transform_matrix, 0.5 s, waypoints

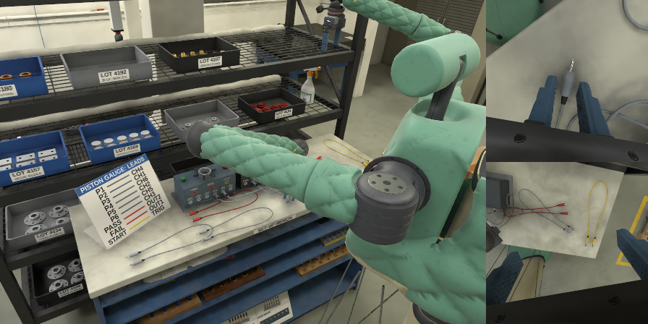R 600 -589 552, 0 0 -100, 0 -100 0, 110. L 501 -174 18, -10 32 -94, 95 30 0, 24. Camera -20 901 957, 49 -68 -55, -80 -60 3
right matrix: 1.000 0.000 -0.002 0.600 0.000 -1.000 0.001 -0.589 -0.002 -0.001 -1.000 0.552; gripper: 0.110
left matrix: -0.287 0.953 -0.102 0.501 0.898 0.304 0.319 -0.174 0.334 0.000 -0.942 0.018; gripper: 0.024

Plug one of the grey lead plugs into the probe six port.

right matrix: 1.000 -0.001 -0.003 0.599 -0.001 -1.000 0.001 -0.589 -0.003 -0.001 -1.000 0.552
left matrix: -0.286 0.953 -0.099 0.500 0.897 0.302 0.322 -0.173 0.337 0.003 -0.942 0.017; gripper: 0.000
